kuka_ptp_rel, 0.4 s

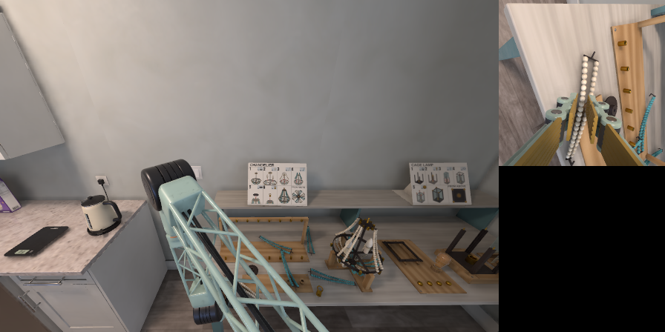R joints -44 69 131 -136 52 -60, 600 287 61, 61 -18 -78, 70 -34 63, 18. Torso joints 311. Base. Camera 72 210 1026, 91 -1 -42, -1 -100 0

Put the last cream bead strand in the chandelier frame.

PTP_REL {A1 0.17, A2 0.17, A3 -0.36, A4 0.10, A5 -0.19, A6 -0.52}
